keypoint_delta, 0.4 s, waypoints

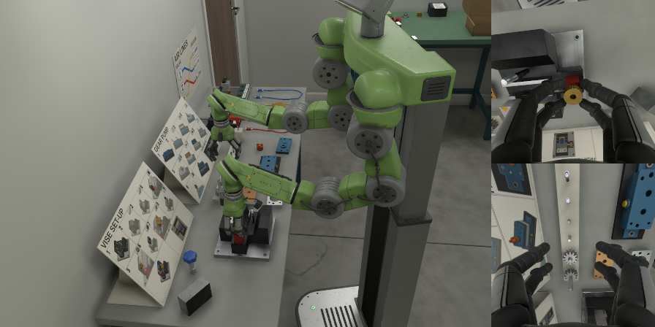R -160 1065 1518, 0 100 0, 99 -1 -16, 69, tips 19 -43 147, 18 43 147, -18 43 147, -18 -43 146. L -104 1080 1105, 0 100 0, -29 0 -96, 21, tips 18 18 147, 18 -18 147, -18 -19 147, -18 18 147. Base. Camera 1196, -4 59 81, 100 7 0

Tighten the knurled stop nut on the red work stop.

R500500500496500501504500499t500500500i500500500m500500500r500500500 L500500499534499512466499491t500500500i500501500m500500500r500500500 B500500500
